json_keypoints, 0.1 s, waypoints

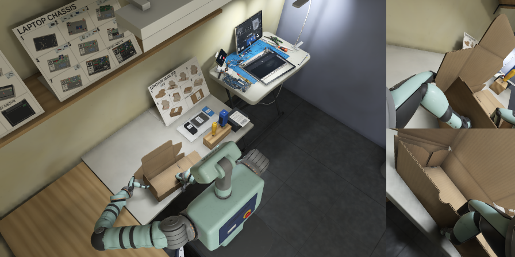R 351 -39 14, -12 0 -99, 99 5 -12, 0, tips 14 26 103, 17 35 103, 4 35 101. L 465 119 105, -34 -87 -37, -94 29 17, 79, tips 14 6 102, 17 -81 106, 3 -90 105. Base. Camera -245 435 1597, 43 -40 -81, -68 -74 1
{"right": {"points": [364.5, -39.0, 133.6, 340.6, -39.7, 15.5, 360.5, -38.7, 13.2], "thumb": [14.2, 26.4, 102.9], "index": [17.0, 35.5, 102.9], "middle": [4.3, 35.3, 101.0]}, "left": {"points": [505.4, 222.4, 149.0, 418.5, 133.0, 113.2, 511.6, 104.0, 96.2], "thumb": [13.9, 6.4, 102.2], "index": [17.0, -80.6, 105.8], "middle": [3.4, -89.8, 105.3]}, "base": [0.0, 0.0, 0.000]}

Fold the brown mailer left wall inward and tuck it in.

{"right": {"points": [364.0, -38.8, 123.0, 338.2, -40.6, 5.4, 358.0, -39.7, 2.7], "thumb": [18.1, 61.1, 83.6], "index": [14.3, 14.3, 88.7], "middle": [4.1, 29.0, 97.2]}, "left": {"points": [478.4, 212.9, 155.8, 414.4, 111.9, 106.0, 510.8, 103.0, 95.4], "thumb": [13.6, 5.9, 102.2], "index": [17.6, -81.9, 106.0], "middle": [3.4, -89.9, 105.3]}, "base": [0.1, 0.7, 0.000]}
